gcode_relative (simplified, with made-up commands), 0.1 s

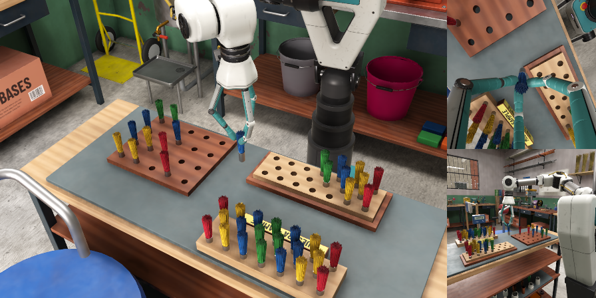R 559 -65 1005, -1 1 -100, -43 90 1, 14, tips 0 -12 198, 8 11 198, -14 2 199. Base. Camera 1303 336 1659, -66 -40 -63, -47 88 -6

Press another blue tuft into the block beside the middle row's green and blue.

G91 G1 X-1.4 Y22.0 Z0.6 A0.0 B0.0 C0.0 S0.0
